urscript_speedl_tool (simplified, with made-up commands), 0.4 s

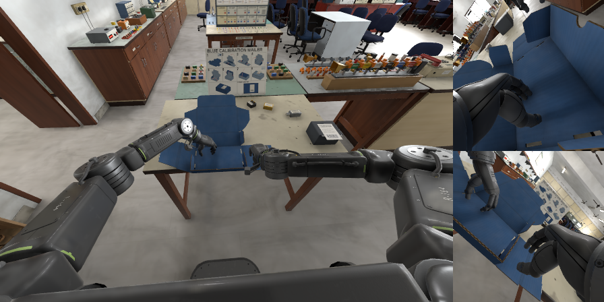R 111 502 379, -3 97 23, -15 -24 96, 29, tips 13 19 104, 18 60 105, 3 59 105, -10 57 103, -23 60 92. L -95 575 468, -8 100 -3, -94 -9 -33, 40, tips 13 -13 105, 18 -66 106, 3 -65 105, -11 -66 102, -23 -68 91. Base. Head -4 50. Camera 593, 0 77 64, 100 0 0

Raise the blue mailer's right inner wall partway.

right: speedl(in_tool([-0.178, -0.037, 0.032, -0.75, -0.05, 0.15]), a=5)
right: rq_move(103)
right: set_thumb([0.000, -0.006, 0.000])
right: set_index([0.000, 0.004, 0.000])
right: set_middle([0.000, 0.008, 0.000])
right: set_ring([0.000, 0.014, 0.000])
right: set_little([0.000, 0.009, 0.000])
left: speedl(in_tool([0.001, -0.001, 0.000, 0.00, 0.00, 0.00]), a=5)
left: rq_move(116)
left: set_thumb([0.000, 0.000, 0.000])
left: set_index([-0.002, 0.002, -0.001])
left: set_middle([0.000, 0.000, 0.000])
left: set_ring([0.000, 0.000, 0.000])
left: set_little([0.000, 0.000, 0.000])
set_base([0.000, 0.000, 0.000])
set_head([0.00, 0.00])
